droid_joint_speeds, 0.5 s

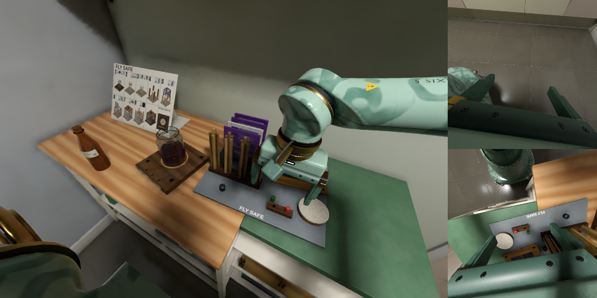R joints 119 6 -104 97 -98 92 -121, 412 34 1029, 0 0 -100, 0 100 0, 110. L joints -5 25 -55 40 70 -64 17, -97 336 468, -71 -1 -71, 12 98 -13, 110. Torso joints 311. Base. Head 28 42. Camera 151 40 1354, 66 35 -67, 47 -88 0

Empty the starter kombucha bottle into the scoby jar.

[0.00, 0.00, 0.00, -0.01, 0.00, 0.00, 0.00, 0.00, 0.00, 0.00, 0.00, -0.01, 0.00, 0.00, 0.00, 0.00, 0.000, 0.005, 0.233, -0.020, 0.00, 0.00]
